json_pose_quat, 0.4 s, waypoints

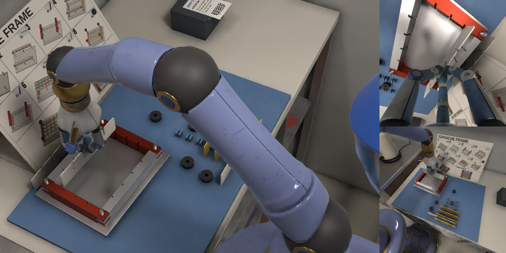R 585 -53 905, 2 -2 -100, 100 -6 2, 0, tips 0 -9 146, 6 4 146, -5 4 147. Base. Camera 6 505 1912, 31 -55 -78, -88 -48 -2
{"arm": {"position": [0.585, -0.053, 0.905], "rotation": [0.015, 0.727, 0.686, 0.002], "gripper": 0.000, "thumb": [0.000, -0.009, 0.146], "index": [0.006, 0.004, 0.146], "middle": [-0.005, 0.004, 0.147]}, "base": [0.000, 0.000, 0.000]}

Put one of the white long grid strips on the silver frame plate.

{"arm": {"position": [0.585, -0.052, 0.901], "rotation": [0.010, 0.724, 0.690, 0.003], "thumb": [0.000, 0.002, 0.141], "index": [-0.006, -0.003, 0.138], "middle": [0.008, -0.004, 0.138]}}
